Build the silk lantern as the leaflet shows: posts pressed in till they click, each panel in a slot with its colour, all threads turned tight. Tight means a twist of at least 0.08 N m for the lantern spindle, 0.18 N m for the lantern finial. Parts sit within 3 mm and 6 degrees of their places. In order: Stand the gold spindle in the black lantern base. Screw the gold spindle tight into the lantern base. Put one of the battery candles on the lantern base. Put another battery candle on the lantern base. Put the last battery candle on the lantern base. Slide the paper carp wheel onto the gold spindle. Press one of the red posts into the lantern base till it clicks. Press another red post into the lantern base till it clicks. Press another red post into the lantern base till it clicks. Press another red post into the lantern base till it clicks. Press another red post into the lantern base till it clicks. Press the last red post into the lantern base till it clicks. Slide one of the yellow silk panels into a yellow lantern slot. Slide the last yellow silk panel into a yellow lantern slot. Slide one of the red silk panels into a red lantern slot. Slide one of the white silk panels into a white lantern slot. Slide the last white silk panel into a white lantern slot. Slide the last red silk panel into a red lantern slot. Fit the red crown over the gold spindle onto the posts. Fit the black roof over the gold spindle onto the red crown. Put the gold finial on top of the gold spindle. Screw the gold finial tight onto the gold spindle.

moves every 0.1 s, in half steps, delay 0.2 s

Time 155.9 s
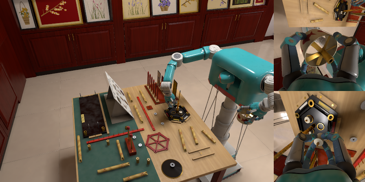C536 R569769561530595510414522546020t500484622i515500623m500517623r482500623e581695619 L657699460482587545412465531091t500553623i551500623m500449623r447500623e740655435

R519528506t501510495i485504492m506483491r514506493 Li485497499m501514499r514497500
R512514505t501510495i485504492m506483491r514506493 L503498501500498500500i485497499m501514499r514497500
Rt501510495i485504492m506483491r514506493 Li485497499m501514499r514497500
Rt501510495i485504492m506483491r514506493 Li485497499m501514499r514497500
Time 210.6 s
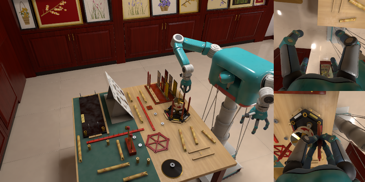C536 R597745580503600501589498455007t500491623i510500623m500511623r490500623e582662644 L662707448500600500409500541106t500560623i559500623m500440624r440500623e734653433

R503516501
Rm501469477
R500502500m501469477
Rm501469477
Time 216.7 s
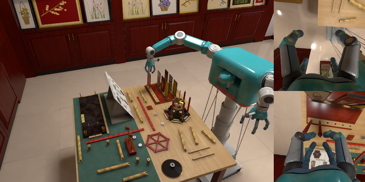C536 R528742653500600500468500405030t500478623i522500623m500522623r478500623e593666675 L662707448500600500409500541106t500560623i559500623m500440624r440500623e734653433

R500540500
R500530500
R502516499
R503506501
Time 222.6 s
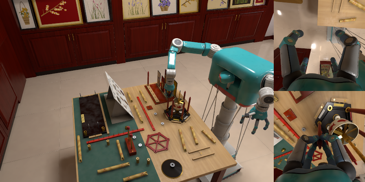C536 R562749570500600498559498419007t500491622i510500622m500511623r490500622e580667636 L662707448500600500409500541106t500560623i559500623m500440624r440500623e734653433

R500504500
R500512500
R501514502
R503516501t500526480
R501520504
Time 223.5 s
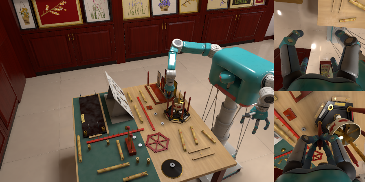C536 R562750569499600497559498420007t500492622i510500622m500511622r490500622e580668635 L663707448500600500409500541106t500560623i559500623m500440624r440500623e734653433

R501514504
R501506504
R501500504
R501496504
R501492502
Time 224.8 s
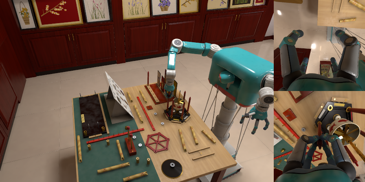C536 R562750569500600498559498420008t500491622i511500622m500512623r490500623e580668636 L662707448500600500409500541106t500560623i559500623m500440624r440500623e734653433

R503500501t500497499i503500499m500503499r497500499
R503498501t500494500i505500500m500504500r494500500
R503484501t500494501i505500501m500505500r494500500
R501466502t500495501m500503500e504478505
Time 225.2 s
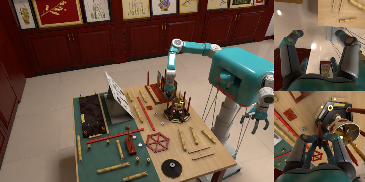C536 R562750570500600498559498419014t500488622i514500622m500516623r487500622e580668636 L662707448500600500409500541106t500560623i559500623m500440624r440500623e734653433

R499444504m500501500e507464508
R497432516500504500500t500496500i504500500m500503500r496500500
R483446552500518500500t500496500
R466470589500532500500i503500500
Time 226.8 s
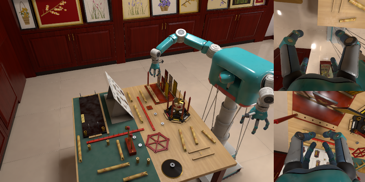C536 R535736638500600499478499402030t500478623i521500623m500522623r478500623e595661675 L662707448500600500409500541106t500560623i559500623m500440624r440500623e734653433

R463506598503534501500
R469514579502530499500
R481520546500518500500
R495520516
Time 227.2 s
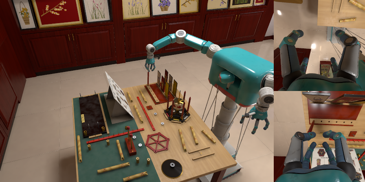C536 R527737659500600500455500411030t500478623i521500623m500522623r478500623e595664676 L662707448500600500409500541106t500560623i559500623m500440624r440500623e734653433

R501510502
hold
R502498499
hold
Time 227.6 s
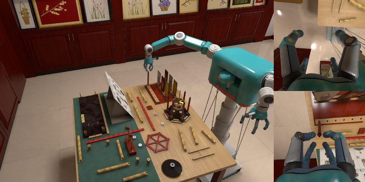C536 R524741665500600499448500415030t500478623i521500623m500522623r478500623e593667675 L662707448500600500409500541106t500560623i559500623m500440624r440500623e734653433

hold
hold
R503514501
R503532501
R501540502
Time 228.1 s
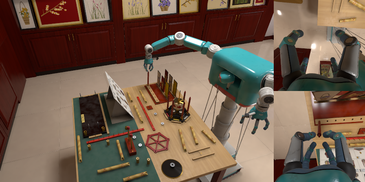C536 R524741665500600500448500415030t500478623i521500623m500522623r478500623e593668675 L662707448500600500409500541106t500560623i559500623m500440624r440500623e734653433

R500536500
R502528499
R502516499
R500506500
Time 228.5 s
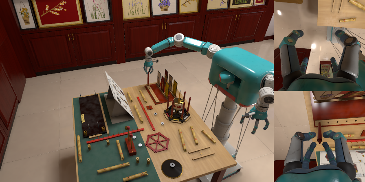C536 R524749665500600500448500415030t500478623i521500623m500522623r478500623e592671674 L662707448500600500409500541106t500560623i559500623m500440624r440500623e734653433

hold
hold
Rt500504500i497500500m500496500r503500500
Ri496500500m500495500r504500500
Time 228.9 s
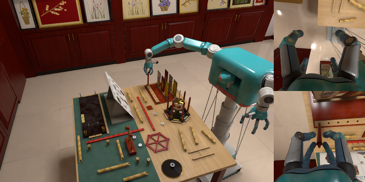C536 R524752665500600500448500415030t500478623i521500623m500521623r478500623e592672674 L662707448500600500409500541106t500560623i559500623m500440624r440500623e734653433

Rt500505500i496500500
Rt500505500i496500500m500495500r504500500
Rt500504500i496500500m500495500r504500500
Rt500505500i496500500m500495500r504500500
Rt500505500i495500500m500495500r504500500
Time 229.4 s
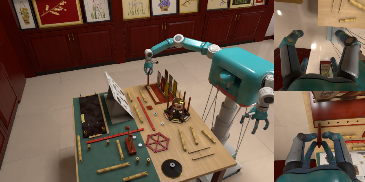C536 R524752665500600500448500415018t500485623i517500623m500516623r483500623e592672674 L662707448500600500409500541106t500560623i559500623m500440624r440500623e734653433

Rt500505500i495500500m500495500r504500500
Rt500499500i495500500m500499500r504500500
Rt500499500i495500500r505500500
Rt500507497i492500496m500489495r508500496
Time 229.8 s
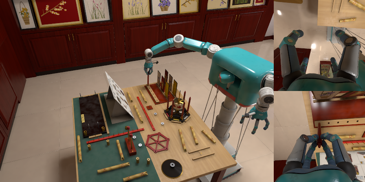C536 R524751665500600500448500415011t500488624i512500624m500513624r487500623e592672674 L662707448500600500409500541106t500560623i559500623m500440624r440500623e734653433

Rt500519489i477500483m500474482r523500484
Rt500527480i465500468m500463468r535500469
Rt500529477i463500464m500461463r536500465
Rt500528478i464500466m500462464r536500467
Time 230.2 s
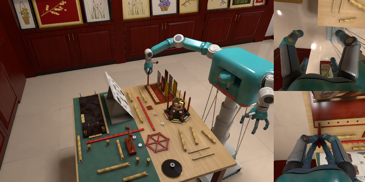C536 R524752665500600500448500415007t500490623i510500622m500511623r489500622e592672674 L662707448500600500409500541106t500560623i559500623m500440624r440500623e734653433

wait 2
R503484501
R504468499
R509452489500494500500
R519446473500488500500
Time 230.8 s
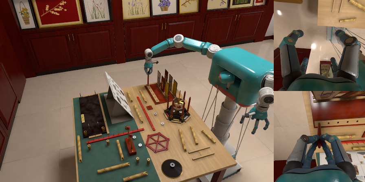C536 R524750665500600500448500414007t500490622i510500622m500510623r489500622e592671674 L662707448500600500409500541106t500560623i559500623m500440624r440500623e734653433

R538460443500472500500
R558482414500458500500e519464515
R566494399500452500500
R568494398500452500500
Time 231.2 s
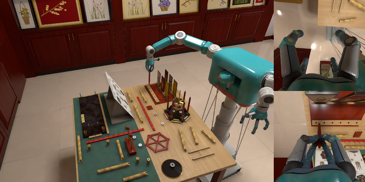C536 R529741658500600500458500409007t500490622i510500622m500510623r489500622e595665677 L662707448500600500409500541106t500560623i559500623m500440624r440500623e734653433

R568494398500452500500
R568494398500452500500
R567494396500450500500
R568496398499450498500
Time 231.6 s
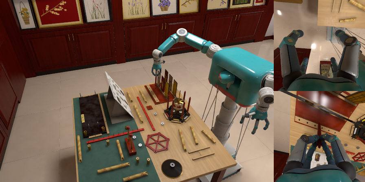C536 R545740634499600500497500400007t500490622i510500622m500510623r489500622e597660677 L662707448500600500409500541106t500560623i559500623m500440624r440500623e734653433

R568496398497452499500i465500467r535500468e477490461
R566494399498452501500
R568494398500452500500
R568494400500452500500
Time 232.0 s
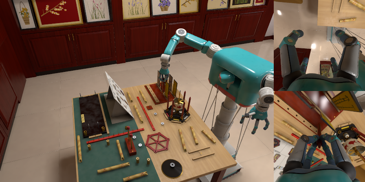C536 R558740614499600500530500405007t500490622i510500622m500510623r489500622e593659672 L662707448500600500409500541106t500560623i559500623m500440624r440500623e734653433

R563496404500454500500
R556502414500460500500e473500429
R535510447499474498500e482502451
R515516482
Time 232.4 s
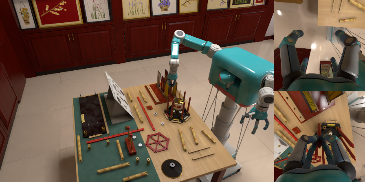C536 R574740590499600500564501424007t500490622i510500622m500510623r489500622e585658654 L662707448500600500409500541106t500560623i559500623m500440624r440500623e734653433

R504512501
R501504502498500501500
hold
hold
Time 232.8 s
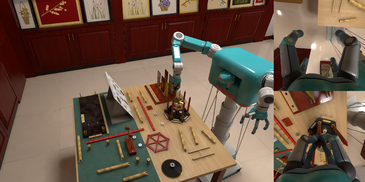C536 R577743586500600500570500429007t500490622i510500622m500510623r489500622e584659652 L662707448500600500409500541106t500560623i559500623m500440624r440500623e734653433

hold
hold
Rt500528477i465501468m500462463r535501469
hold
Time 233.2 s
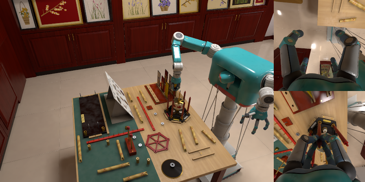C536 R577743585500600499570500429007t500490622i510500622m500510623r489500622e584659652 L662707448500600500409500541106t500560623i559500623m500440624r440500623e734653433

hold
R502504499502500499500
R503512497501500497500
R503514497
R500510500
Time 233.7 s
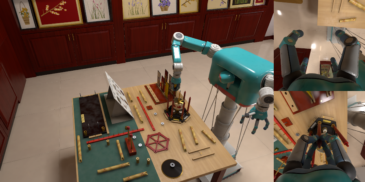C536 R577744585500600500570500429007t500491622i510500622m500510623r489500622e584660651 L662707448500600500409500541106t500560623i559500623m500440624r440500623e734653433

R501512502
R503516501
R502510499
R500502500
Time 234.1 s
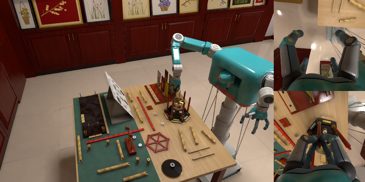C536 R577747585501600500570499429007t500491622i510500622m500510623r489500622e583662650 L662707448500600500409500541106t500560623i559500623m500440624r440500623e734653433

Ri465501468r534501469
Ri465501468r534501469
R503498501i465501468r534501469
R503504501i465501468r534501470
R501512502i465501468r534501470
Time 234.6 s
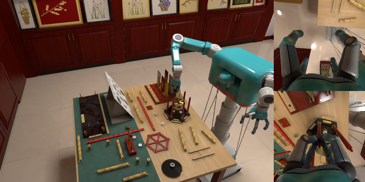C536 R577748585501600500570499429007t500491622i510500622m500510623r489500622e583662650 L662707448500600500409500541106t500560623i559500623m500440624r440500623e734653433

R500514500i465501469r534501470
R503516501i465501469r534501470
R501520504i465501469r534501470
R501522504t500527479i465500467m500462465r535500468
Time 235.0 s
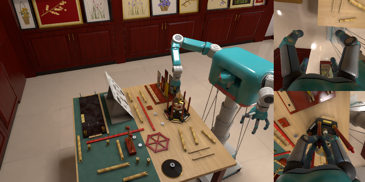C536 R577749585500600499570500429006t500491622i510500622m500510622r489500622e583663650 L663707448500600500409500541106t500560623i559500623m500440624r440500623e734653433

R501522504
hold
R501522504
hold
R501520504
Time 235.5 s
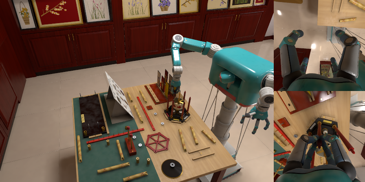C536 R577750585500600499570500429006t500491622i509500622m500510622r490500622e583664650 L663707448500600500409500541106t500560623i559500623m500440624r440500623e734653433

R501514504
R501506504
R501500504
R503496501
R503494501
R503492501
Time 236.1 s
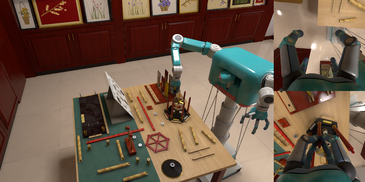C536 R577749585501600500570499429006t500491622i509500622m500510623r489500622e583663650 L662707448500600500409500541106t500560623i559500623m500440624r440500623e734653433

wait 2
R503496501t500515491i479500486m500477485r521500486
R503498501t500500499i499500500m500499500r501500500
Rt500499500i501500500m500501500r499500500
Rt500498500i502500500m500502500r498500500
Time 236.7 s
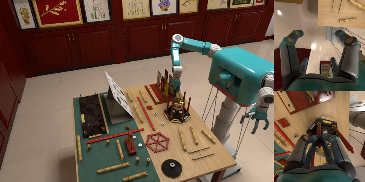C536 R577749585501600500570499429008t500489623i510500623m500511623r488500622e583663650 L662707448500600500409500541106t500560623i559500623m500440624r440500623e734653433

R501500502t500497499i503500499m500503499r497500499
R501498502t500495500i506500500m500506500r495500500
R500486500t500495500i506500500m500506499r494500500
R500470500t500495501i506500501m500505500r495500501
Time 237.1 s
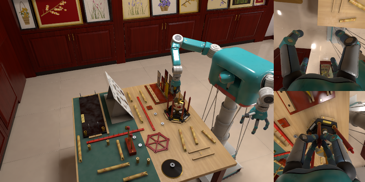C536 R577749585501600500570499429016t500486622i514500622m500515623r485500622e583663650 L662707448500600500409500541106t500560623i559500623m500440624r440500623e734653433

R501452504500494500500t500495500i506500500m500505500r496500500
R499442511500484500500t500496500i504500500r497500500
R494456527500458500500r498500500
R489480544500430500500e517490541
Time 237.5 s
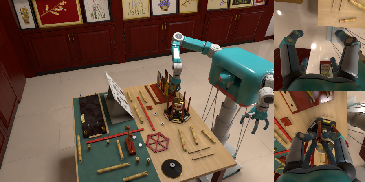C536 R577742586501600500573499431027t500480623i520500623m500520623r480500623e584661652 L662707448500600500409500541106t500560623i559500623m500440624r440500623e734653433

R486496553500418500500e519496544
R484498556500416500500
R484500556500414500500
R486500555500414500500
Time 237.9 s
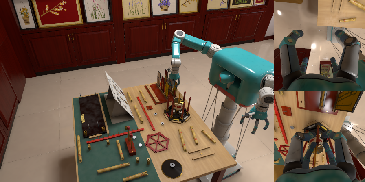C536 R573738596501600500599499483030t500478623i521500623m500522623r479500623e589658663 L662707448500600500409500541106t500560623i559500623m500440624r440500623e734653433

R486500555500414500500
R486498553500414500500
R486498553500416500500e524498536
R486500553500416500500e523498532
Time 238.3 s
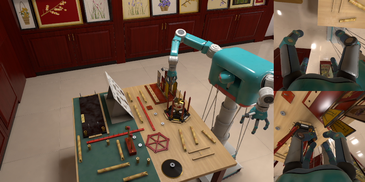C536 R570739607500600500592500538030t500478623i521500623m500522623r479500623e592659670 L662707448500600500409500541106t500560623i559500623m500440624r440500623e734653433

R486508549500422500500e520502529
R488516542500436500500
R493522523500462500500
R498520507
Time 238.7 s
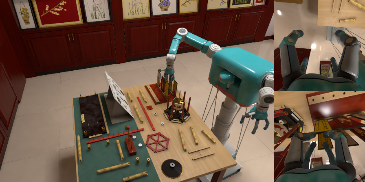C536 R567740617501600500556500583030t500478623i521500623m500522623r479500623e597659677 L662707448500600500409500541106t500560623i559500623m500440624r440500623e734653433

hold
R502502499
hold
R503498501
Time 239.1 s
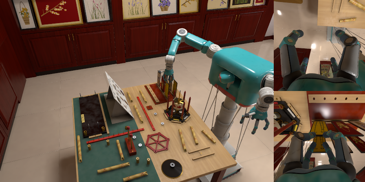C536 R567744619500600500546500589030t500478623i521500623m500522623r479500623e597661679 L662707448500600500409500541106t500560623i559500623m500440624r440500623e734653433

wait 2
R496516501
R494532500
R496532499
R498520501
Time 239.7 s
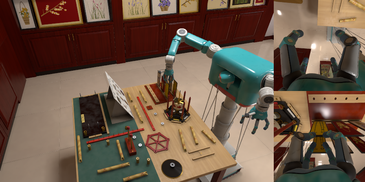C536 R566746619500600500546500589030t500478623i521500623m500522623r479500623e596663678 L662707448500600500409500541106t500560623i559500623m500440624r440500623e734653433

R503508501
R502500499
hold
Rt500503500i497500500m500496500r503500500
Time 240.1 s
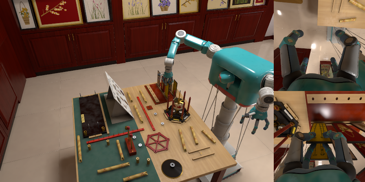C536 R566751619501600500546500589030t500478623i521500623m500522623r479500623e595664677 L662707448500600500409500541106t500560623i559500623m500440624r440500623e734653433

Rt500504500i496500500r504500500
Rt500504500m500495500
Rt500504500i496500500m500495500r504500500
Rt500504500i496500500m500495500r504500500
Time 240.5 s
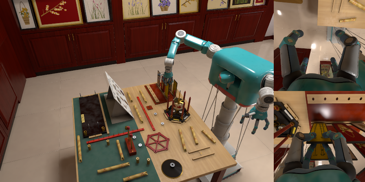C536 R566751619500600500546500589024t500481623i519500623m500519623r481500623e595664677 L662707448500600500409500541106t500560623i559500623m500440624r440500623e734653433

Rt500504500i496500500m500495500r504500500
Rt500504500i496500500m500495500r504500500
Rt500504500i496500500m500495500r504500500
Rt500504500i496500500m500495500r504500500
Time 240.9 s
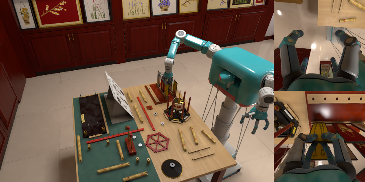C536 R566751619500600500546500589014t500486623i515500623m500514623r485500623e595664677 L662707448500600500409500541106t500560623i559500623m500440624r440500623e734653433

Rt500504500i495500500r505500500
Rt500499500i497500500m500500499r505500500
Rt500503498i495500497m500493496r505500497
Rt500509495i488500493m500485492r512500493
Rt500514492i482500488m500480488r517500488
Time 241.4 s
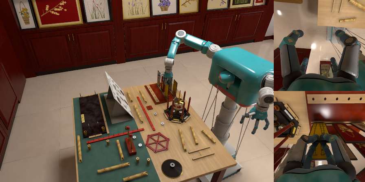C536 R566750619500600500546500589009t500489624i511500624m500511624r489500624e595664677 L662707448500600500409500541106t500560623i559500623m500440624r440500623e734653433

Rm500480488r517500489
Ri483500489m500481488
hold
hold
